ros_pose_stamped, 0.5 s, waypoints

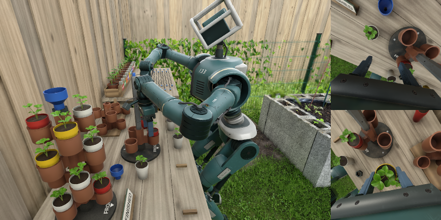R 422 -54 200, 10 29 -95, 94 -34 0, 55. L 388 224 192, -3 -2 -100, 29 -96 1, 75. Base. Camera 341 955 611, -4 -91 -41, -100 5 -2
right_pose: {position: {x: 0.4218, y: -0.0545, z: 0.1997}, orientation: {x: -0.810, y: -0.565, z: -0.128, w: 0.091}}
right_gripper: {position: 0.0551}
left_pose: {position: {x: 0.3881, y: 0.2240, z: 0.1918}, orientation: {x: 0.989, y: 0.145, z: -0.017, w: 0.007}}
left_gripper: {position: 0.0748}
base: {forward: 0.0000, left: 0.0000, turn_left: 0.000}

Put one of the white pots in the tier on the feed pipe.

right_pose: {position: {x: 0.4766, y: 0.0578, z: 0.1780}, orientation: {x: -0.786, y: -0.598, z: -0.124, w: 0.096}}
right_gripper: {position: 0.0522}
left_pose: {position: {x: 0.4218, y: 0.3079, z: 0.1295}, orientation: {x: 0.983, y: 0.131, z: -0.129, w: 0.021}}
base: {forward: -0.0002, left: 0.0001, turn_left: 0.000}
